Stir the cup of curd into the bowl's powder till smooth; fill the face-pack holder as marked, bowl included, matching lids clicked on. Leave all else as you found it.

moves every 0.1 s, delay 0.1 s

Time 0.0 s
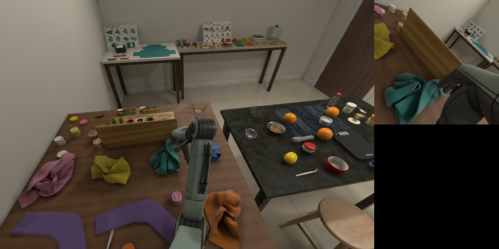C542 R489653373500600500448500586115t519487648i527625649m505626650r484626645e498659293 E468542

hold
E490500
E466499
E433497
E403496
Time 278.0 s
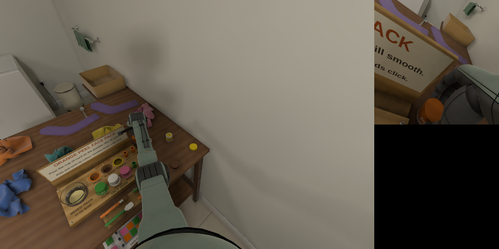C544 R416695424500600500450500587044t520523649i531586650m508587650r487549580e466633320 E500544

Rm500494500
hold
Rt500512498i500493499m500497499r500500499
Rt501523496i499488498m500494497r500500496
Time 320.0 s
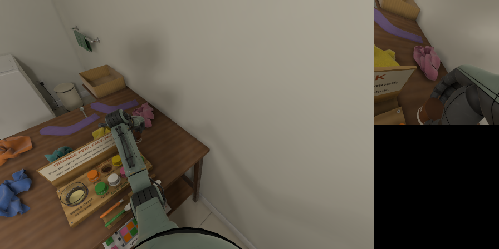C544 R424671404500600501513499599039t519526648i531585650m508585650r487551567e463647304 E500544

R466495464499486500500
R465501463499485500500
R465507463499485500500
R466511465500486500500
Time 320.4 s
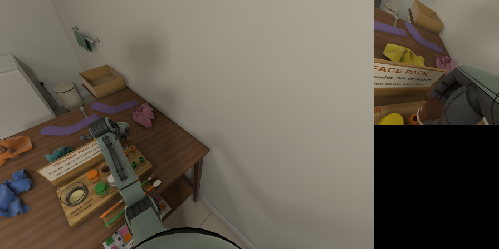C544 R409670388500600500491500600040t520526649i531585650m508584650r487551567e460651296 E500544

R470516468500487500500
R474517472499489501500
R481515480499492501500
R489510488500495500500
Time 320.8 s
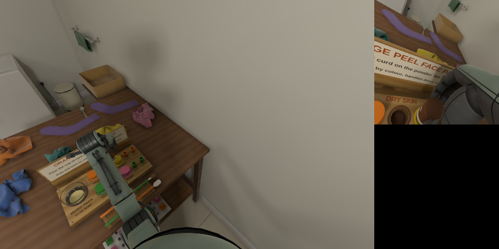C544 R396676374500600500473500596040t520526649i531585650m508584650r487551567e459655288 E500544

R495505494500497500500
R498501498499499501500
R500500500
hold
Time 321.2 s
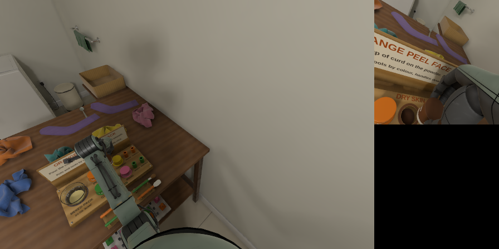C544 R394679372500600500469500595040t520526649i531585650m508584650r487551567e459656286 E500544

hold
hold
R494506498
R488513496
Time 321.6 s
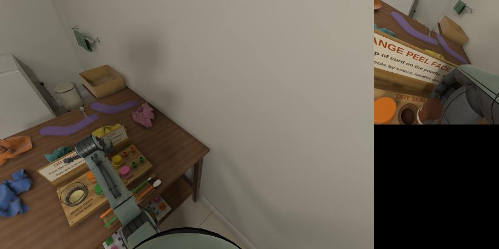C544 R393679372500600500469500595040t520526649i531585650m508584650r487551567e459656286 E500544

R487518494
R488520495
R493519497
R499516499
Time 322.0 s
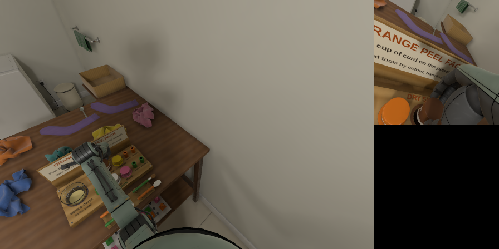C544 R388687370500600499469501595040t520526649i531585650m508584650r487551567e458657284 E500544

R501514500
R501512500
R500506500501500500500
R500502500
